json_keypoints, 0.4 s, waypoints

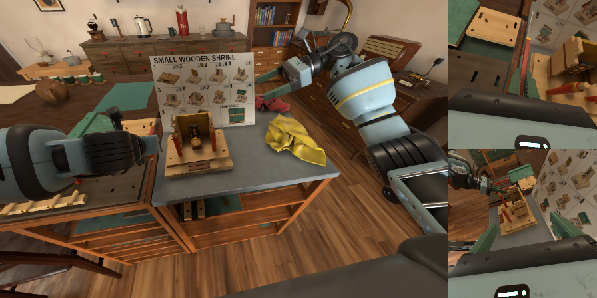R 657 -217 1028, 14 88 -45, 99 -16 -1, 110. L 599 162 897, 77 1 -64, 2 -100 0, 9. Base. Head -10 46. Camera 218 -14 1232, 68 -12 -72, -17 -98 0
{"right": {"points": [640.4, -323.7, 1081.6, 592.6, -207.2, 1028.8, 721.0, -227.7, 1027.5]}, "left": {"points": [507.4, 159.8, 973.8, 599.7, 147.0, 896.8, 599.2, 176.1, 896.8]}, "base": [0.0, 0.0, 0.000], "head": [-0.175, 0.802]}

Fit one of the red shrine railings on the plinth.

{"right": {"points": [639.3, -323.8, 1081.5, 592.4, -207.2, 1028.2, 720.7, -228.7, 1027.0]}, "left": {"points": [514.6, 113.0, 961.5, 606.7, 105.5, 884.3, 606.2, 125.5, 884.3]}, "base": [-0.3, 0.1, 0.000]}
